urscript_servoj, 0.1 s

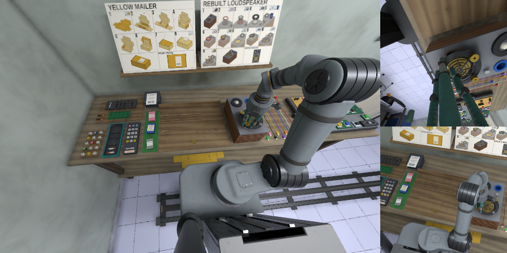R joints 84 -78 18 118 -20 53 -131, 377 -212 997, -2 -7 -100, 90 42 -5, 34. Torso joints 795. Base. Camera 9 162 1614, 52 -5 -85, -10 -100 0
servoj([1.4719, -1.3602, 0.3160, 2.0541, -0.3467, 0.9221, -2.2925])
rq_move(188)
set_torso([0.795])
set_base([0.000, 0.000, 0.0000])

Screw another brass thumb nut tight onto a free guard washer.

servoj([1.4747, -1.3550, 0.3190, 2.0517, -0.3347, 0.9211, -2.3083])
